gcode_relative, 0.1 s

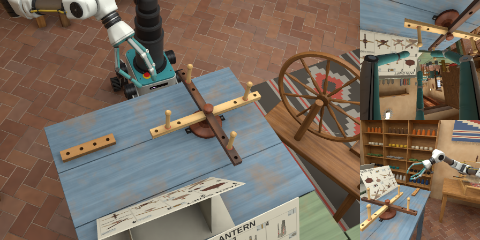R 641 -225 271, 71 30 -64, 0 91 42, 60, tips 0 -36 199, 32 18 199, -31 18 200. Base. Camera 1384 -469 1187, -50 25 -83, 38 92 5

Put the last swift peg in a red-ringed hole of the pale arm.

M2
